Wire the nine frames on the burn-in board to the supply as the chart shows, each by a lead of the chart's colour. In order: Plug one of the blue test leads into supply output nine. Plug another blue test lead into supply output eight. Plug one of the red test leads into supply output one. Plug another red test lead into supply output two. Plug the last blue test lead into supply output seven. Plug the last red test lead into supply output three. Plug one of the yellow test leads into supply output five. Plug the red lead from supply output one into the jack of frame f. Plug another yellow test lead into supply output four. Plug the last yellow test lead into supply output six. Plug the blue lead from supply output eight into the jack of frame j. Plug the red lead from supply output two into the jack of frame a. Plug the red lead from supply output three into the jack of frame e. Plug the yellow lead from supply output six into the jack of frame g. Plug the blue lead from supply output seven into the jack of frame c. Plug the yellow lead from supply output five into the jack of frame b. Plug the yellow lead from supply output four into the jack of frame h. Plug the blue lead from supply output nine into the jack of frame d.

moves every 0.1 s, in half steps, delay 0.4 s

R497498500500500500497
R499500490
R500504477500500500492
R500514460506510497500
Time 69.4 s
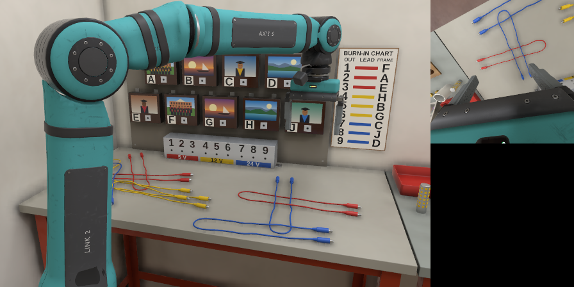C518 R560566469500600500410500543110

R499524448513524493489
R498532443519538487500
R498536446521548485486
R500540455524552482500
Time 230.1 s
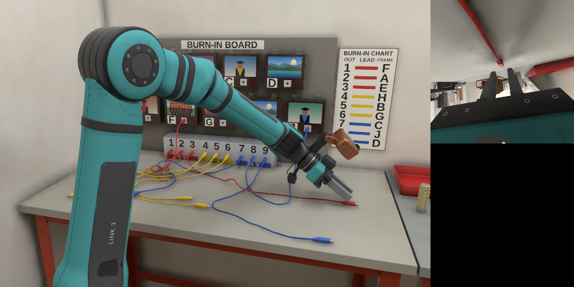C518 R592615475575559472535500594023

hold
hold
R499500499500500500477
hold
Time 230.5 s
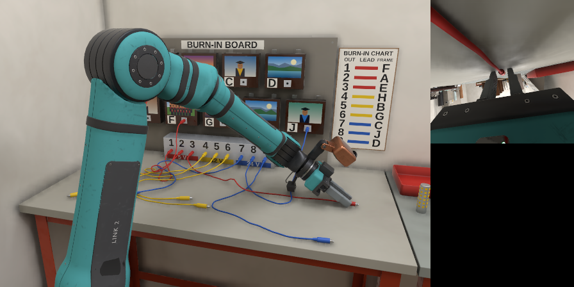C518 R592619475577557471535500594023

hold
hold
hold
hold
R491486503
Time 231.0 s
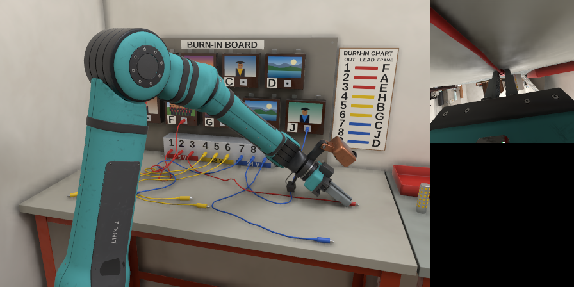C518 R591619475577557471535500594010

R480470505
R453446515
R428424523
R403414533
R391412540
R382414543
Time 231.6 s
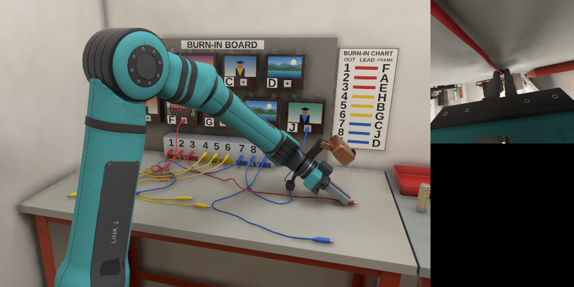C518 R590617475577557471535500594010

R379416543
R376420545
R375422547
R375424550500494500500
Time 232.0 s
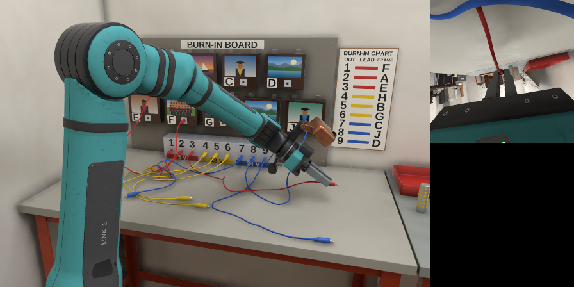C518 R576604481577557471535500594010

R375426550500486500500
R375428552500472500500
R374430554501458501500
R372434558501446501500
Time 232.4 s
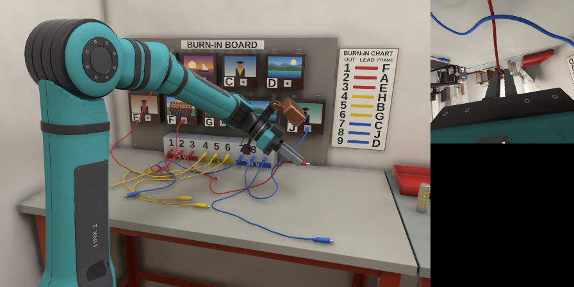C518 R557592488577557471535500594010

R371436559501440501500
R369438564500436500500
R369440567500434500500
R368442571500434500500
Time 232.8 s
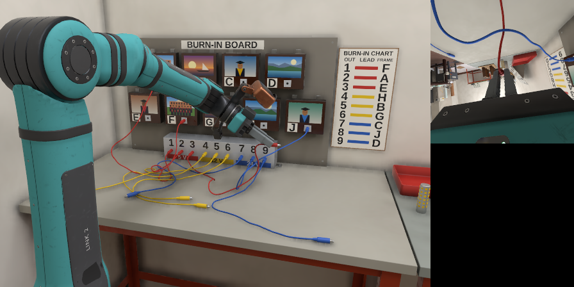C518 R537581497581557483521500598010

R366446572501432501500
R366450575501432501500
R363452575501432501500
R362454576500432500500
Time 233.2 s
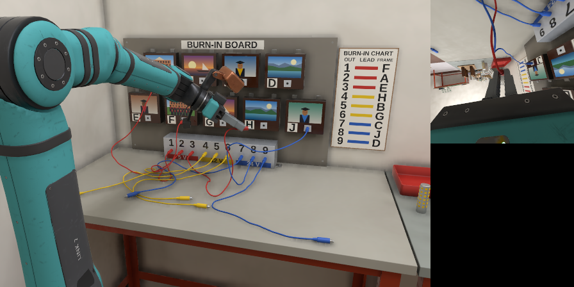C518 R517571507582557510487501599010

R361456578500432500500
R358460578503430500500
R356462576503430500500
R352464572503430500500
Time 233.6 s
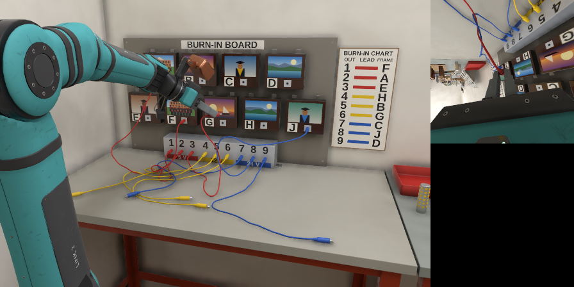C518 R496564519573557538453501588010

R349464569501432501500
R348468565501436501500
R348470562501442501500
R352482563501458501500
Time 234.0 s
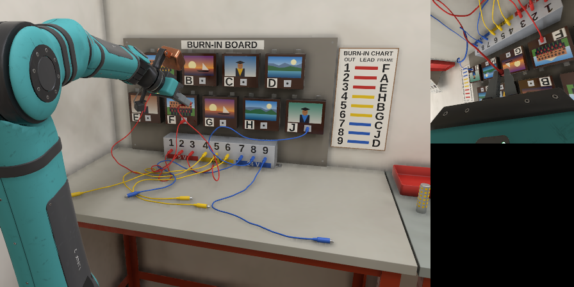C518 R474558531555556562425501566010

R359494568501472501500
R378518581
R397542592
R427564602
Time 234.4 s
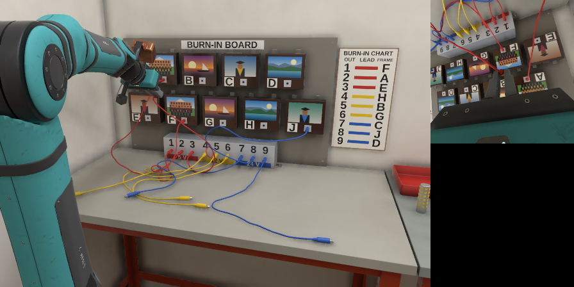C518 R451553541532556576407501538010

R454582607
R480590606
R499594599
R510584585
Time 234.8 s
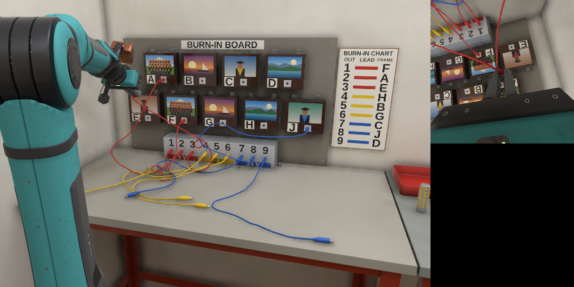C518 R432556554525556579405501530010

R513568568
R512548547
R510530530
R505518517
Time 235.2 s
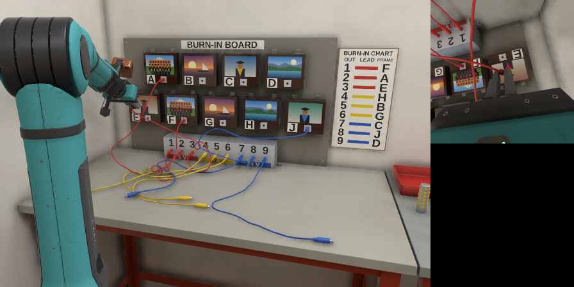C518 R428571571525557579404500530010

hold
R503502503
hold
hold
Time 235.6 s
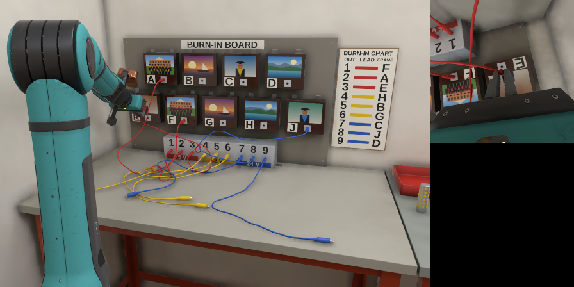C518 R430579579525556579404500529010

hold
hold
hold
hold
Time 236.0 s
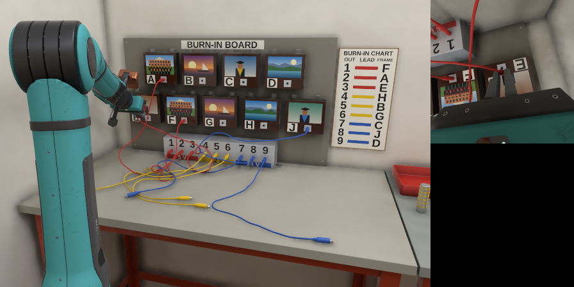C518 R430580580525556579404500529010

R503496494
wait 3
R501498499
hold
hold
R501502499
R503506500
R504514501
R506518506
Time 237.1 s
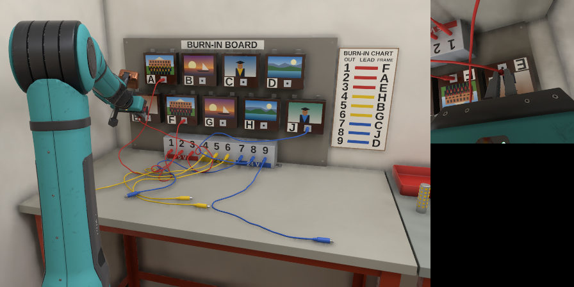C518 R431580580525556579404500529010

R506518509
R506514511
R506508511
R506502511
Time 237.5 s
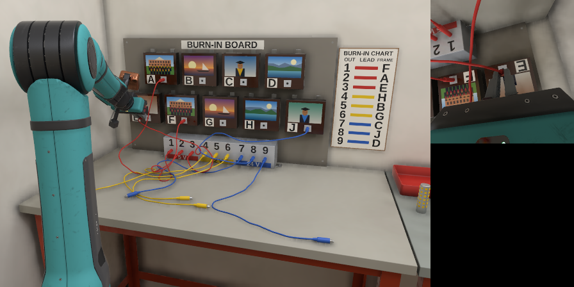C518 R431581580525556579404500530010

R506500511
R506498514
R506498514
R507496516
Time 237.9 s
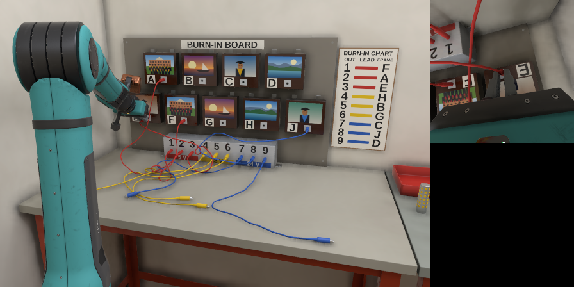C518 R432584582525556579404500530010

R507496518
R510496521
R508496520
R508496517
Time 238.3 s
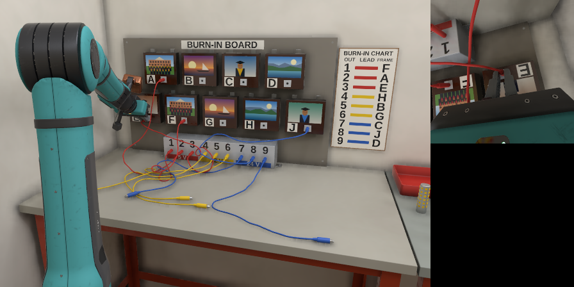C518 R433584585524556579404500529010

hold
hold
hold
R503496503
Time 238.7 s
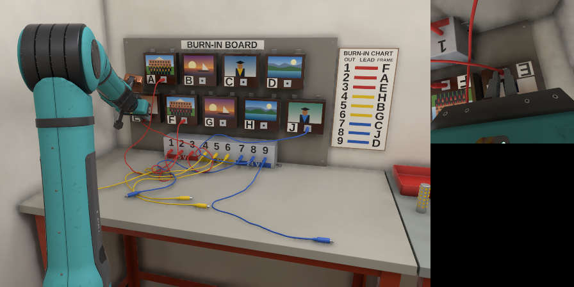C518 R433584586524557578404500529010

R501496496
R500496494
hold
hold
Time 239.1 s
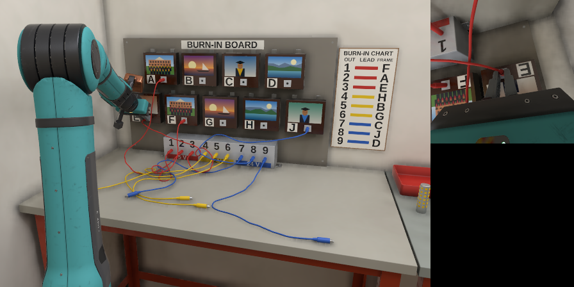C518 R433584586524558578404500529010

R503496494
hold
hold
R501496496500500500514
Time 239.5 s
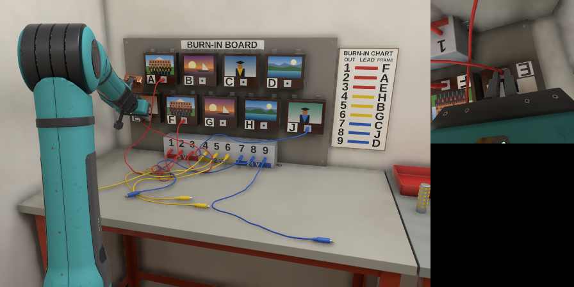C518 R433584586524557579404500529010

hold
hold
hold
R500490494
R499478487
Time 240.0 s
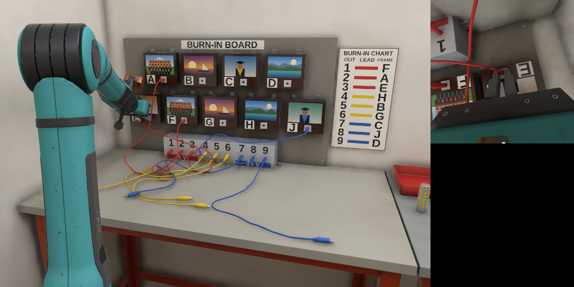C518 R433584586524556579404500529010

R496452476
R493422459
R492400441
R494388422
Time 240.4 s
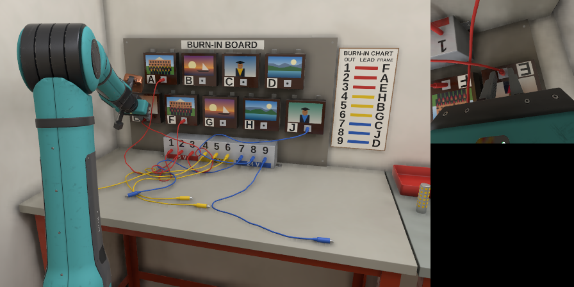C518 R433584586524556579404500529024

R500394405500506500500
R511408388500514500500
R524438376496526501500
R540470363494540503500
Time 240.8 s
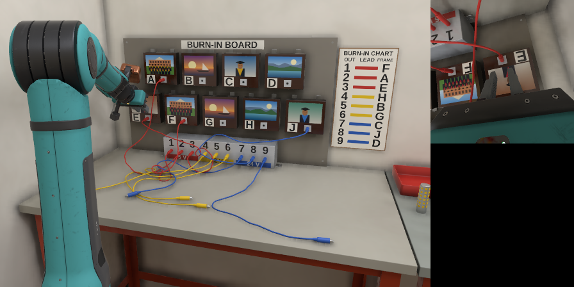C518 R432573580524556579404500529024

R551504361491552506500
R561528362491560506500
R568542364490562507500
R575546365490564507500
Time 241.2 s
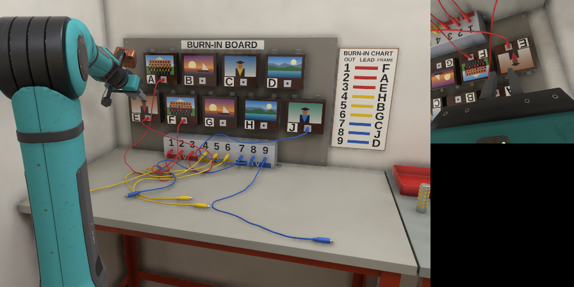C518 R434559563530557576407500537024

R579548366490564507500
R582548369491564508500
R585548372493564507500
R588548375494564506500
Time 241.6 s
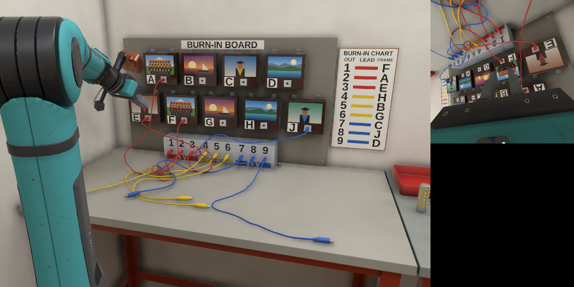C518 R443564541549562562422499563024

R589550376496564504500
R589554379497564503500
R588558381499564501500
R585566384499564501500
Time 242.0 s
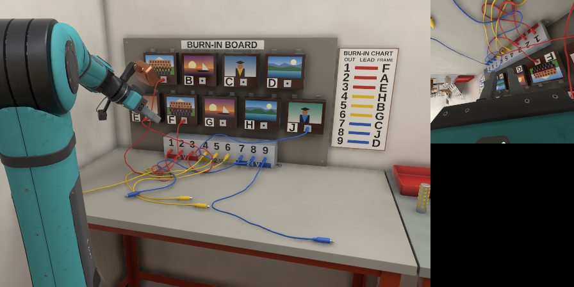C518 R455571521563566540448499585024

R582570386499562501500
R579576389499562501500
R576580395499558501500
R570584400499552501500
